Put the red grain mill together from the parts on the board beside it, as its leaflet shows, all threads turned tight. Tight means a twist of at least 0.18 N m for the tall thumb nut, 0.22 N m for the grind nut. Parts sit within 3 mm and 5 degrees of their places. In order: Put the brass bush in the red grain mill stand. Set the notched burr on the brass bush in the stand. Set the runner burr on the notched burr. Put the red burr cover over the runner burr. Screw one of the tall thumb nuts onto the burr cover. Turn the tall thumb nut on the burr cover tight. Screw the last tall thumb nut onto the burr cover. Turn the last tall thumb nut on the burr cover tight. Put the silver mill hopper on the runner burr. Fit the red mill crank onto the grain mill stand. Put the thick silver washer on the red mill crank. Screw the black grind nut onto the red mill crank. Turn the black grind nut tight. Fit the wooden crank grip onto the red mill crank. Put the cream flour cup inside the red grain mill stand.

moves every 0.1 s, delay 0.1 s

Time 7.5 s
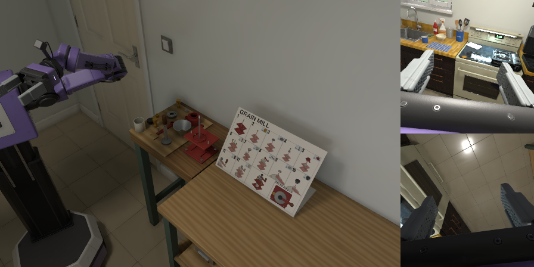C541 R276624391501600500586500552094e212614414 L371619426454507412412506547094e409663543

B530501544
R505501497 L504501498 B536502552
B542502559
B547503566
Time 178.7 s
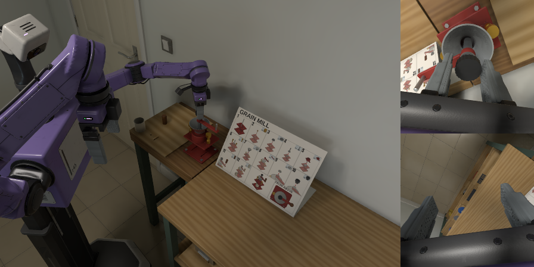C541 R445624382500600500507500600094e386614342 L498713527500600500482500598042e426680565

hold
hold
hold
L500499500500499500500
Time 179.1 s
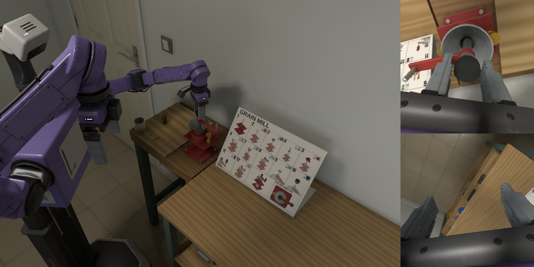C541 R445625382500600500507500600094e387614342 L497713528500600499463501593042e427689563

hold
hold
hold
L500500500500500500484
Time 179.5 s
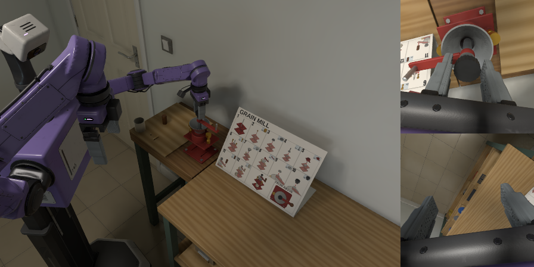C541 R445625382500600500507500600094e387614342 L497713528500600500462501593042e427689562

hold
hold
hold
L500500499500507500500
L500499499500528500500
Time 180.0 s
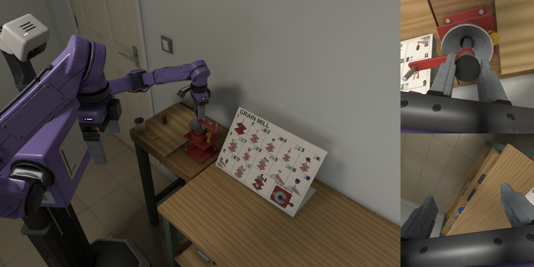C541 R445625382500600500507500600094e387614342 L497713528500600500462500593034e427689562

L500500499500549500490e497482507
L500500499500564500500
L500500500500571500500e495475509
L500500500501573500500
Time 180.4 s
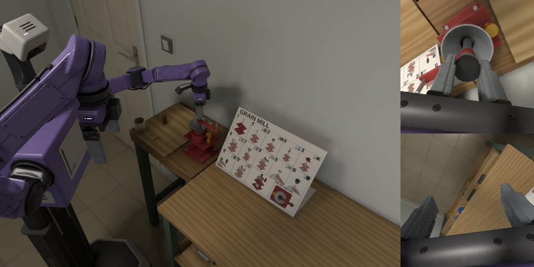C541 R445625383500600500507500600094e387614342 L497713528500600499502501600034e427685564

L500500499500574500500
L500500499500574500500
L500500499500574499500
L500500499500574499500
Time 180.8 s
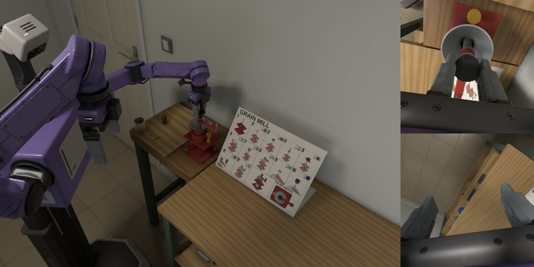C541 R445625383500600500507500600094e387614342 L497713528500600500580500560034e426678566

L500500499500574500500
L500500499500575500500
L500500499500575499500e499493501
L500500499500575499500
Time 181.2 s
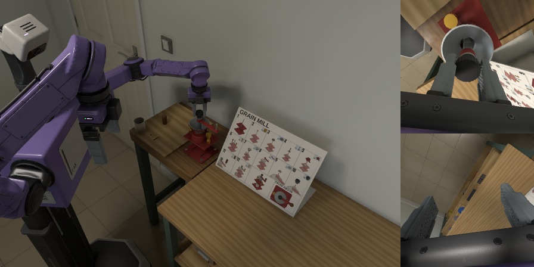C541 R445625383500600500507500600094e387614342 L498713528500600500600500493034e425676566

L500500499500574500500
L500500499500574500500
L500500499500574500500
L500500499500574500500e499495501
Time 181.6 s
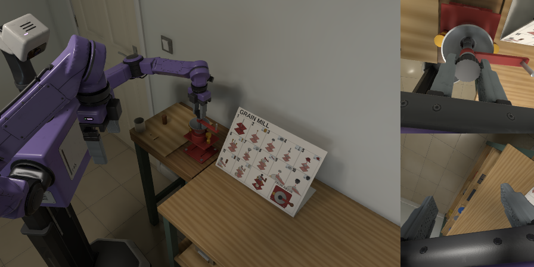C541 R445625383500600500507500600094e387614342 L498714528500600500564500423034e425673567

L499500499500575500500
L499500499500575500500
L499500499500575500500
L499500499500574500500
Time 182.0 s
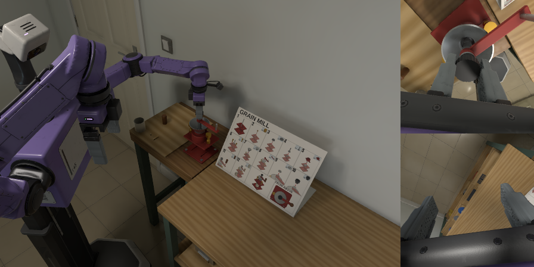C541 R446625383500600500507500600094e387614342 L498714528500600500487500401034e424671567

L499500499500574500500
L499500499500574500500e500496500
L500500499500574500500
L500500499500574500500
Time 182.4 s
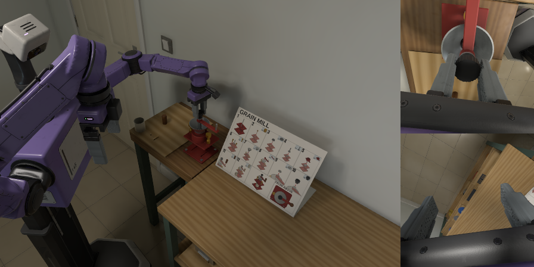C541 R446625383500600500507500600094e387614342 L498714528500600500419500441034e424669567

L500500500500575500500
L500500500500575500500
L500500500500575500500e499495500
L500500500500574500500
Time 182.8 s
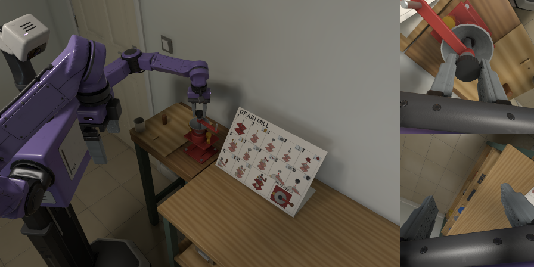C541 R445625382500600500507500600094e387614342 L498714528500600500402500518034e424667567

L500500500500569500500
L500500500500553500500
L500500500500535500500
L500500500500522500500
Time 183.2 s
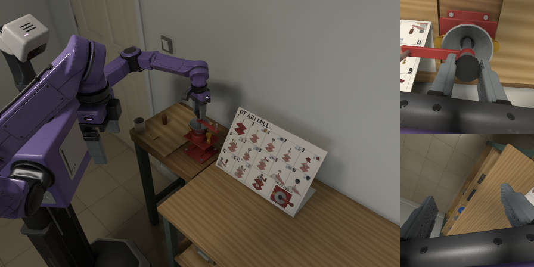C541 R445625382500600500507500600094e387614343 L498714528500600500441501581034e424665567

L500500500500517500500
L500500500500515500500
L500500499500515500500
L500500499500515500500
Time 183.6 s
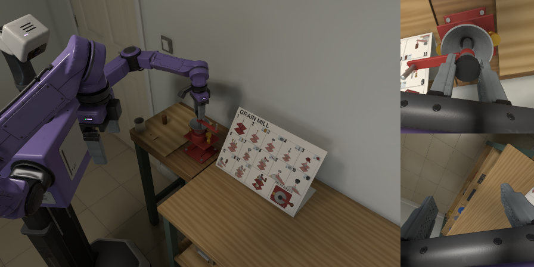C541 R445625382500600500507500600094e387614343 L497714528500600500461500592034e423665567

L500500499500515500500
L500500497500515500500e499489499
L500500498500514500500e499474496
L500500500e497471496
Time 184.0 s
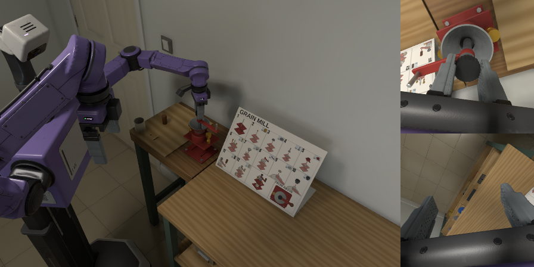C541 R445625383500600500507500600094e387614342 L497714528500600500476500597034e423664567

Le498480497
hold
hold
hold
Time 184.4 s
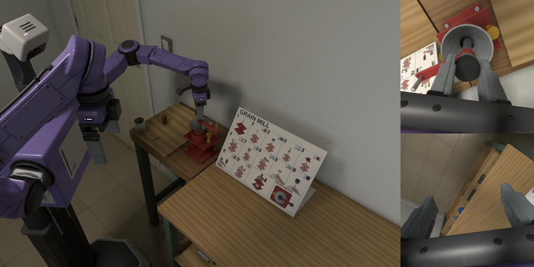C541 R445625382500600500507500600094e387614342 L497714528500600500484500599034e423657566

hold
L500500500500500500510
L500500499500500500509
hold
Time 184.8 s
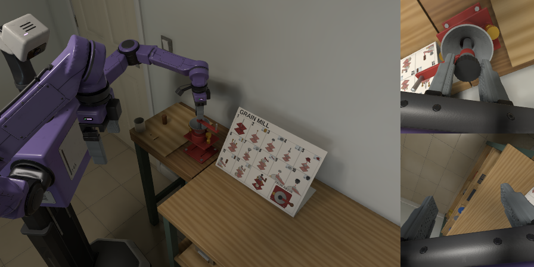C541 R445625382500600500507500600094e387614342 L498714528500600500484500599044e423657566

hold
L500500500500488500500
L500500500500467500500
L500500500500446500500
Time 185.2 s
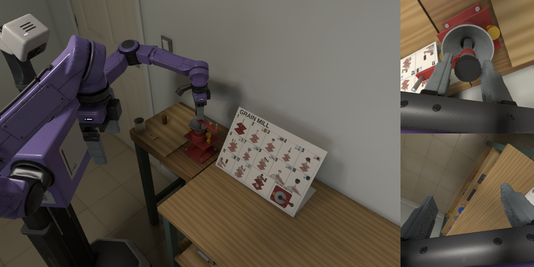C541 R445625382500600500507500600094e387614342 L498714527500600500479500598043e423657566

L500499500500433500500
L500499500500428500500
L499500500500426500500
L500500500500426500500
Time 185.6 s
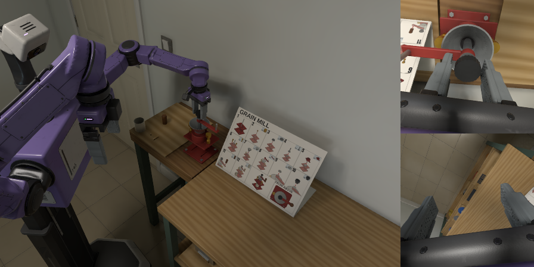C541 R445625382500600500507500600094e387614342 L498714527500600500427500568043e423657566

L500500500500426500500e501507501
L500500500500426500500
L500500500500425500500
L500500501500425500500
